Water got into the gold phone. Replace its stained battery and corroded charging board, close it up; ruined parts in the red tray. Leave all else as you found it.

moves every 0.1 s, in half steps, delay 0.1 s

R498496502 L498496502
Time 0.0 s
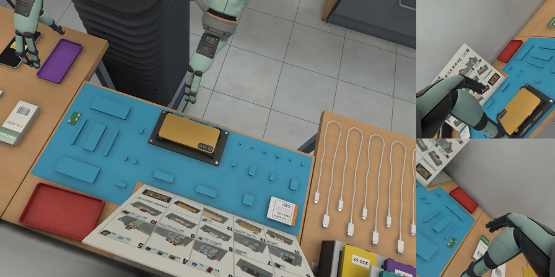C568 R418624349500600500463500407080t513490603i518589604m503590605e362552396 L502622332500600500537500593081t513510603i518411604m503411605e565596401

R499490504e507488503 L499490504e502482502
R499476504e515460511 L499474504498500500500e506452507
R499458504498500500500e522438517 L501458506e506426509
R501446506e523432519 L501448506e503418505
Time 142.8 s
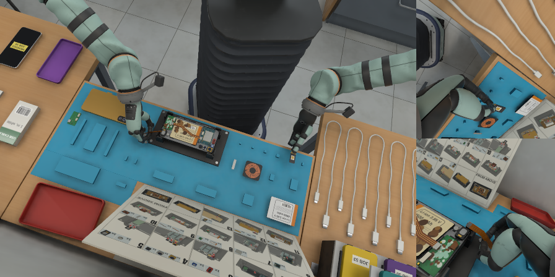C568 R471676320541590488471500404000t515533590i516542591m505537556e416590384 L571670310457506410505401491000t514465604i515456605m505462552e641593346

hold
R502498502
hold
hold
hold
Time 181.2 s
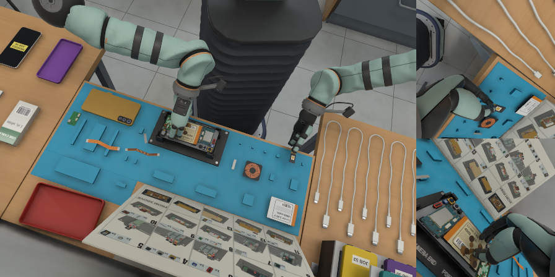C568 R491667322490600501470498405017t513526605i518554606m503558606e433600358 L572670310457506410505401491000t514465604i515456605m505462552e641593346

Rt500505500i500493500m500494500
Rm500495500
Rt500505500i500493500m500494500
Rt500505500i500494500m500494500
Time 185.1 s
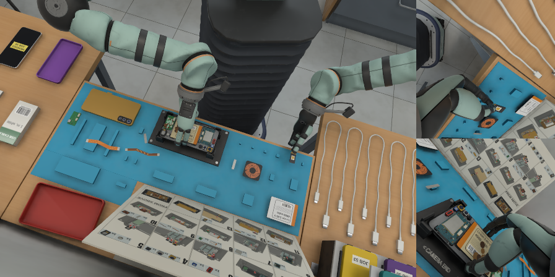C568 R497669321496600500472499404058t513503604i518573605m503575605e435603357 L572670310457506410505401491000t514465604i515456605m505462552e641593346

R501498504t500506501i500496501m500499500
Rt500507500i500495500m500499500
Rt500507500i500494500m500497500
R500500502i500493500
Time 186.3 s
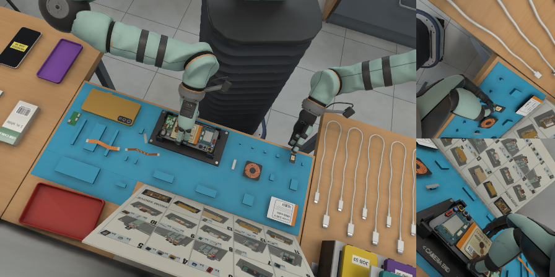C568 R497669321495600500472499404053t513506605i518571606m503572605e435603357 L572670310457506410505401491000t514465604i515456605m505462552e641593346

R495494505t500507500i500495500m500498500
R493496506t500503500i500501500m500499500
R491496504i500498500m500497500
R491496504t500496500i500503500m501500500
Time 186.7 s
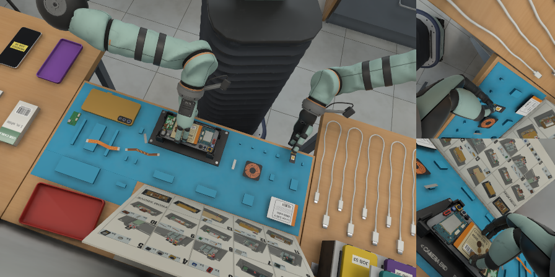C568 R496668321495600500471499404043t513513605i518567606m503570605e434602358 L572670310457506410505401491000t514465604i515456605m505462552e641593346

R491496506t500494500i500504500m500502500
hold
hold
hold
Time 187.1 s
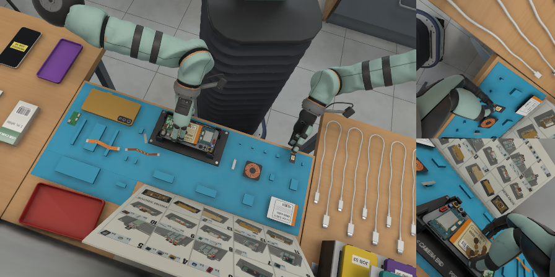C568 R494668322496600500472499404051t513507605i518571606m503571605e433601359 L572670310457506410505401491000t514465604i515456605m505462552e641593346

Rt500501500
Rt500508500i500496500m500497500
Rt500503500i500498500
Rt500508500i500495500m500497500
Rt500498500i500500499m500499500
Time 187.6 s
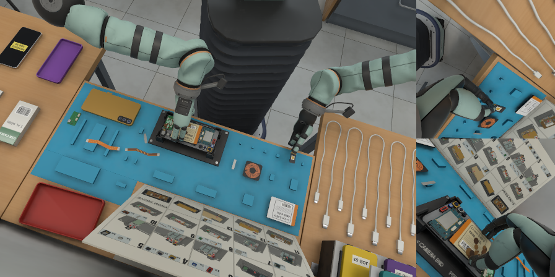C568 R494668322495600500472499404042t513513605i518567606m503568605e433601359 L572670310457506410505401491000t514465604i515456605m505462552e641593346

hold
Ri500502500
R500498502500500498500
R502498500499498496500
hold
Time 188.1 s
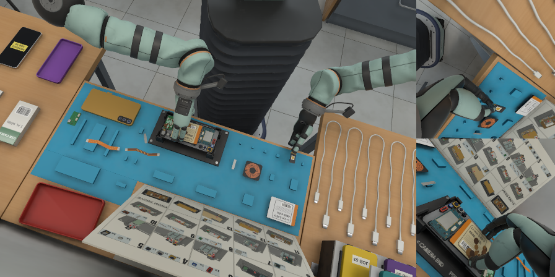C568 R494668322497600500472499404046t513510605i518569605m503568605e432601359 L572670310457506410505401491000t514465604i515456605m505462552e641593346

R500498500499500496500
R502498500
R502498500500498498500
R500500500
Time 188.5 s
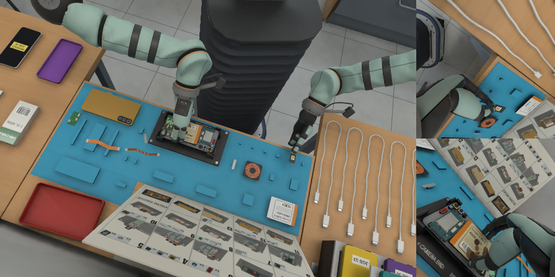C568 R494668321499600500472499404046t513510605i518569605m503568605e432600359 L572670310457506410505401491000t514465604i515456605m505462552e641593346

R500502502
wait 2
Rt500504500i500496500m500496500
Rt500505500i500495500m500495500
Rt500501500i500498500m500498500
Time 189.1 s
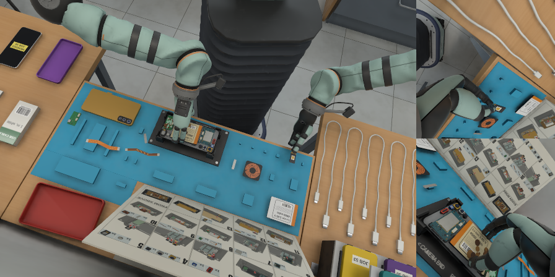C568 R494668321499600500473499404045t513510605i518568605m503568605e432600359 L572670310457506410505401491000t514465604i515456605m505462552e641593346

Rt500504500i500499500
Rt501506499i500498499
hold
Ri500498500
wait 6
R500498502
R500496502501502504500
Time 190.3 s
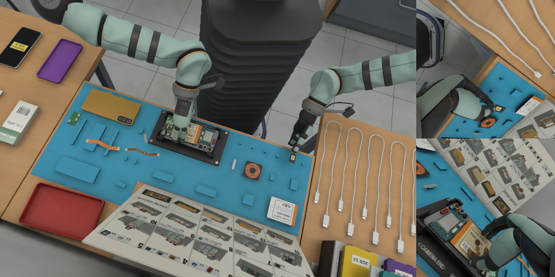C568 R494668321499600499473499404043t513511604i518566605m503568605e432600359 L572670310457506410505401491000t514465604i515456605m505462552e641593346

R502496500502504510500
R504494499503502512500
R504492501503500512500t500504500
R501494504502500510500t500504500i500496500m500496500
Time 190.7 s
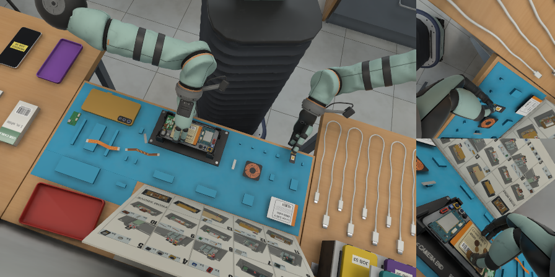C568 R494667321491600501472499404037t513516604i518565605m503567605e434602357 L572670310457506410505401491000t514465604i515456605m505462552e641593346

R499496504501500506500t499498501i500499500m500499500
R498496502t499498501m500498500
hold
Rt500498500i500502500m501500500
Rt500495500i500505500m500505500
Ri500505500
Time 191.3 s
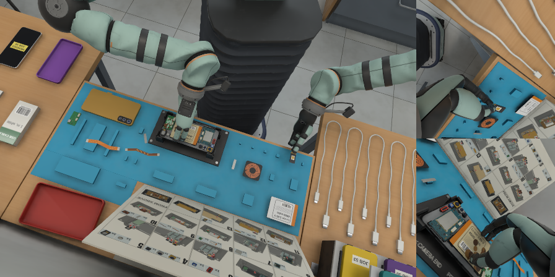C568 R494667321489599502472499404037t513514605i518564605m504564605e435603357 L572670310457506410505401491000t514465604i515456605m505462552e641593346

hold
hold
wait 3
R502498502500500498500
R504498501499502496500
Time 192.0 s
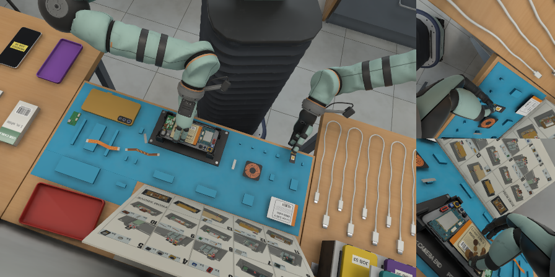C568 R494667321489599502472499404046t512510605i518569605m503569605e435603357 L572670310457506410505401491000t514465604i515456605m505462552e641593346

R502498502499502496500
R502498500497500497500
R502498500497500497500
R502498502499502496500
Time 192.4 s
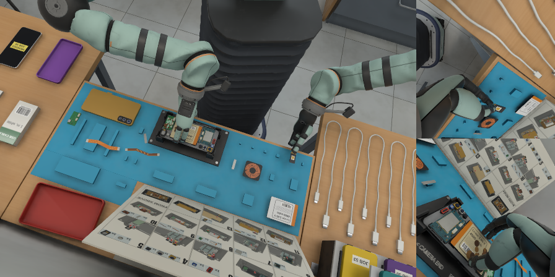C568 R495667321492600501471498404046t513510605i518569605m503569605e435603357 L572670310457506410505401491000t514465604i515456605m505462552e641593346

R502498502499502496500
R504498501499500496500
R504498501499500496500
hold
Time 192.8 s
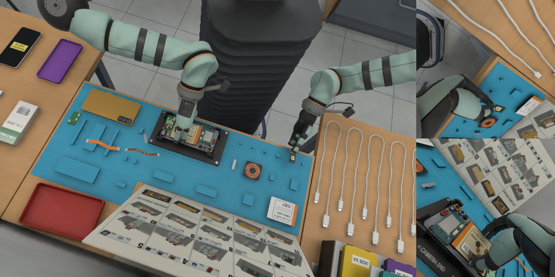C568 R496668321495600501470499405046t513510605i518569605m503569605e434603358 L572670310457506410505401491000t514465604i515456605m505462552e641593346

R502498500499502496500
hold
hold
R500498502
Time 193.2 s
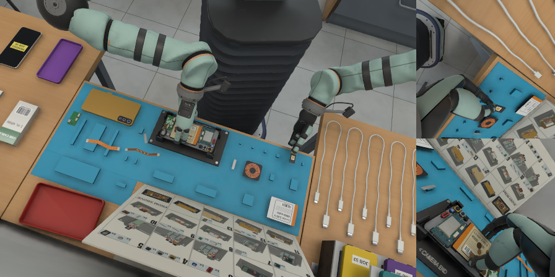C568 R496668320497600500469499405046t513510605i518569605m503569605e434603358 L572670310457506410505401491000t514465604i515456605m505462552e641593346

R501500504
R501502504
R500502502
R500502502
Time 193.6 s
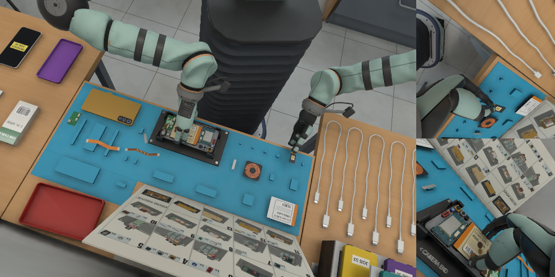C568 R496668321497600500469499405046t512510605i518569605m503569605e434603358 L572670310457506410505401491000t514465604i515456605m505462552e641593346

hold
hold
Rt500505500i500495500m500495500
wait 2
Ri500499500m500499500
Rt501509499i500497500m500498500
Rt501510498i500496499m500497499
hold
Rt501510499
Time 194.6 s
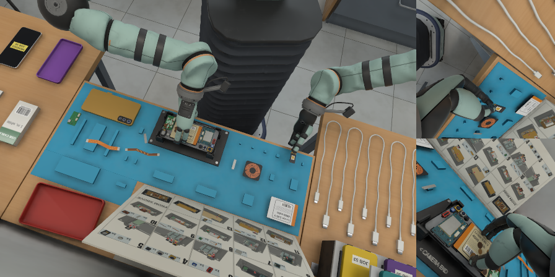C568 R496668321497600500469499405043t512512604i518566605m503569605e434603358 L572670310457506410505401491000t514465604i515456605m505462552e641593346

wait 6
R500498502
R500494502
R498492502
R498490502
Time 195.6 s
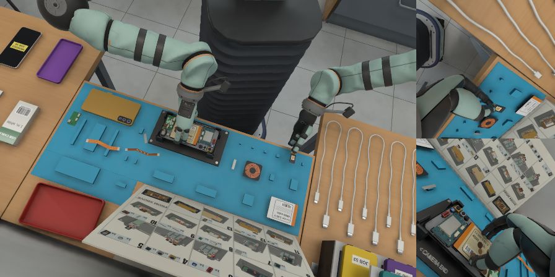C568 R496668320497600500469499405043t512512605i518566605m503569605e434603358 L572670310457506410505401491000t514465604i515456605m505462552e641593346

R495490505
R491492506
R489494507
R489496505
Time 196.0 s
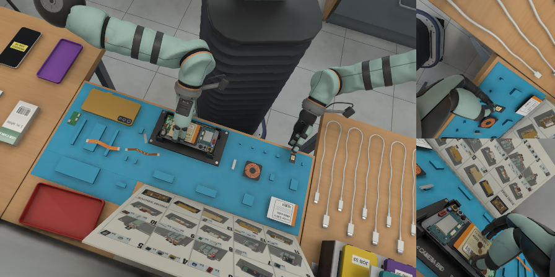C568 R494667321497600500469499405043t512512605i518566605m503569605e432601359 L572670310457506410505401491000t514465604i515456605m505462552e641593346

R493498504
hold
R498498502
hold
hold
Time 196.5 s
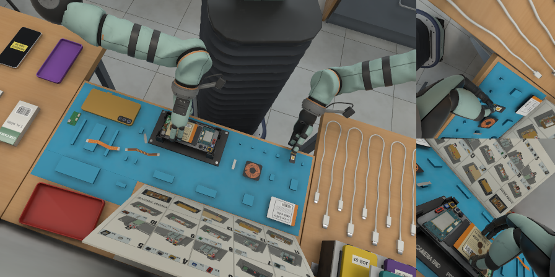C568 R493667322497600500469499405043t512512605i518566605m503569605e431601360 L572670310457506410505401491000t514465604i515456605m505462552e641593346

hold
R502498502501498504500
R502498502502498508500
R504500501502500510500
R504500501502500510500
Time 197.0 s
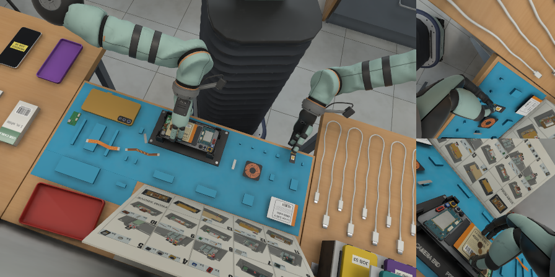C568 R493667322493600501470499405043t512512605i518566605m503569605e433602359 L572670310457506410505401491000t514465604i515456605m505462552e641593346

hold
hold
R500498502
hold
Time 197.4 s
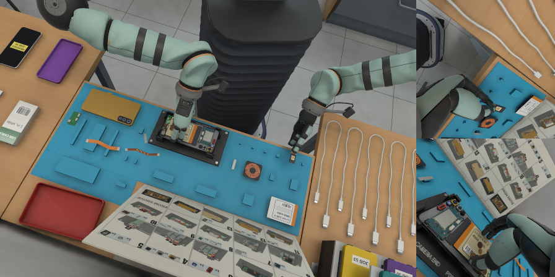C568 R493668321490599502470499405043t512512605i518566605m503569605e434603358 L572670310457506410505401491000t514465604i515456605m505462552e641593346

hold
hold
R500498502
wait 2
Rt501508499i500497500m500498500
Rt501500500i500502501m500502500
Rt500492500i500509501m500507500
Rt500489500i500511500m500508500
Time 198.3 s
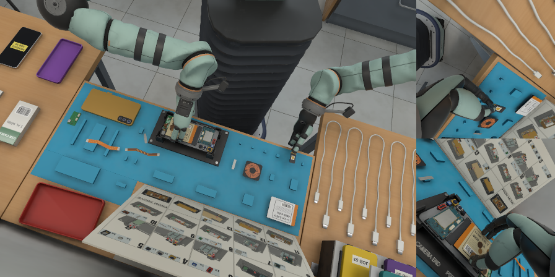C568 R493668322490599502470499405044t513512605i518567605m503570605e434603358 L572670310457506410505401491000t514465604i515456605m505462552e641593346

Rt500488500i500511499
Ri500504499
R500498502t500497500
hold
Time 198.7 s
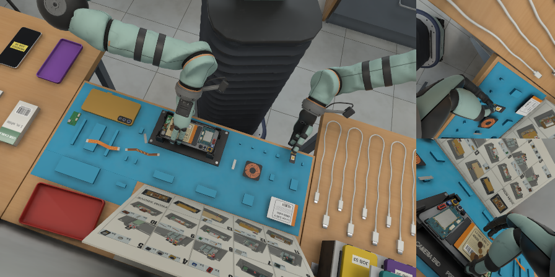C568 R493668321490599502470499405065t513500605i518578605m503577605e434603358 L572670310457506410505401491000t514465604i515456605m505462552e641593346

Rt500501500
hold
R498496502
R495494503
R489494507500500498500
R484494510498500498500
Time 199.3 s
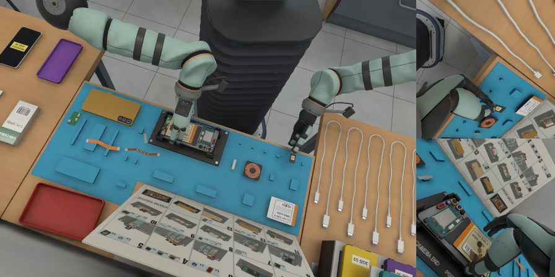C568 R492667322490600502470499405064t513501605i518578605m503577605e433602359 L572670310457506410505401491000t514465604i515456605m505462552e641593346

R480496511498500498500e483482508
R479498509497500497500
R485496507
hold
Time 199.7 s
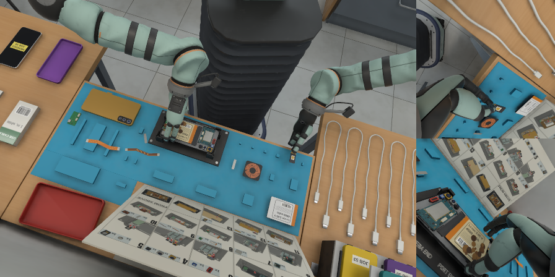C568 R488667323492600500470498405064t513501605i518578605m503577605e429598362 L572670310457506410505401491000t514465604i515456605m505462552e641593346

hold
hold
R504502499
R505508497500500502500
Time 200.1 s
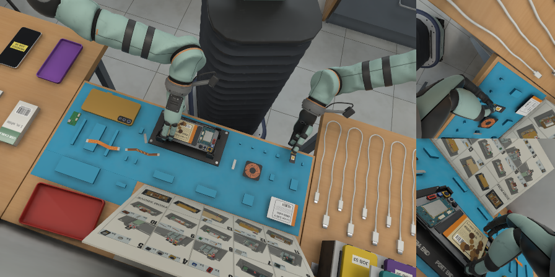C568 R488668323492600500470498405064t513501605i518578605m503577605e429599361 L572670310457506410505401491000t514465604i515456605m505462552e641593346

R504508499
R500504502
R500502502
hold
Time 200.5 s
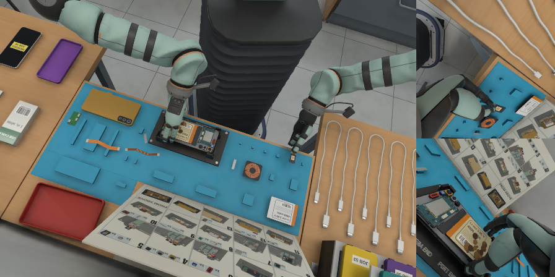C568 R488669323491600500470498405064t512501605i518578605m503577605e430600361 L572670310457506410505401491000t514465604i515456605m505462552e641593346

hold
Rt500499500i500495500m500497500
Ri500493500m500495500
Ri500493500
Ri500498501m500495500
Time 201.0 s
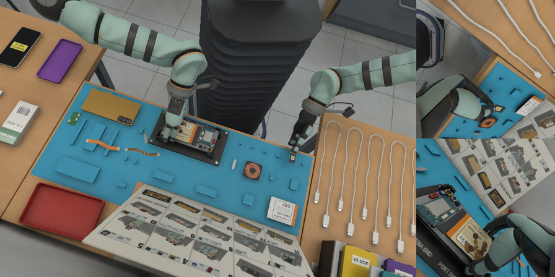C568 R488669323491600500470498405061t512500605i518573605m503574605e430600361 L572670310457506410505401491000t514465604i515456605m505462552e641593346

Rt500502500i500498500m500499500
Rt501508500i500495500m500498499
hold
Rt501506501
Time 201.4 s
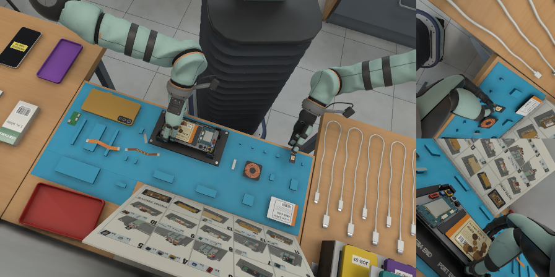C568 R488669323491600500470498405056t512503605i518572605m503573605e430600361 L572670310457506410505401491000t514465604i515456605m505462552e641593346

Rt500507500i500493500m500496500
Rt500508500i500491500
Rt501510500m500496500
Rt501510500i499490499
Rt501512500i499489499
hold
Rt501514500i500488499m501496500
R501498504t501515500i500487499m501495500
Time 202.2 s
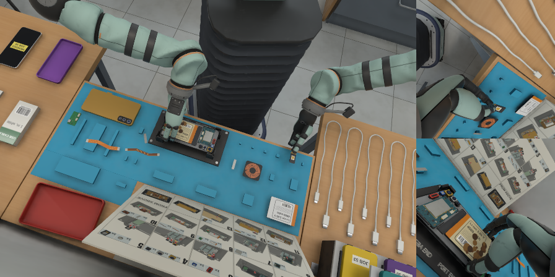C568 R488669323492600500470498405055t512504605i518571605m503571605e430600361 L572670310457506410505401491000t514465604i515456605m505462552e641593346

R501494504t502517500
R501490504
R500484502
R500480502
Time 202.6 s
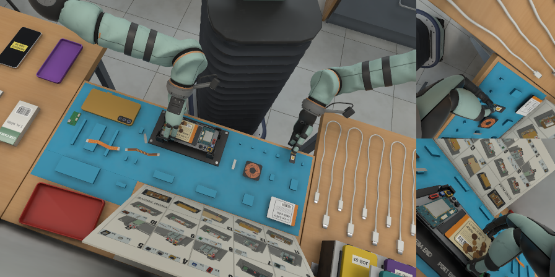C568 R488669323492600500470498405053t513505605i518570605m504571605e430600361 L572670310457506410505401491000t514465604i515456605m505462552e641593346

R500486502
hold
Rt500516499m500495499
hold
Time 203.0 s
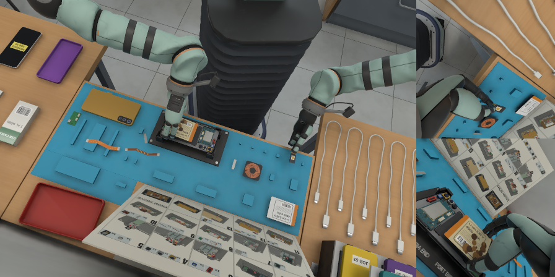C568 R488666323491600500470498405053t513504605i518570605m504571605e429599361 L572670310457506410505401491000t514465604i515456605m505462552e641593346

R500494502
R496482499
R485470495
R462472488
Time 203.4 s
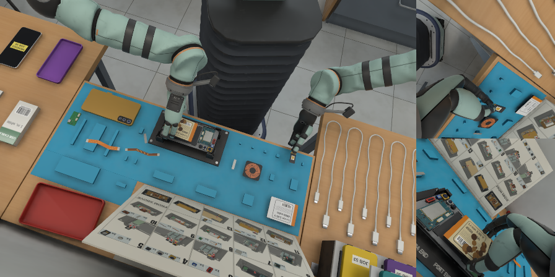C568 R487664323492600500470498405053t512504605i518570605m504570605e428596362 L572670310457506410505401491000t514465604i515456605m505462552e641593346

R440482481500498498500
R421490475e463430529
R409494471500498498500
R406494466
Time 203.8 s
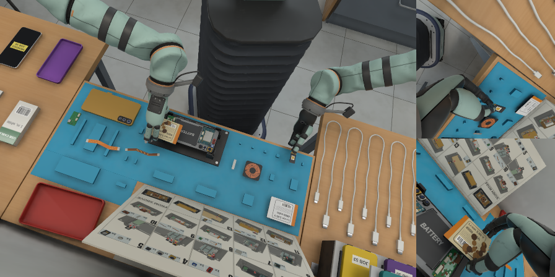C568 R475661318492600500471498404053t512504605i518570605m504570605e422586366 L572670310457506410505401491000t514465604i515456605m505462552e641593346

R406496464500498498500
R408496457
R415496450498498498500
R423496440497498497500
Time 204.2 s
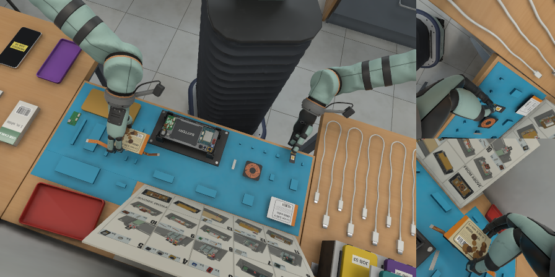C568 R452661308494600500473499404053t512504605i518570605m504570605e417573373 L571670310457506410505401491000t514465604i515456605m505462552e641593346

R431494431
R444494423
R452496414498498498500e520512454
R459496409
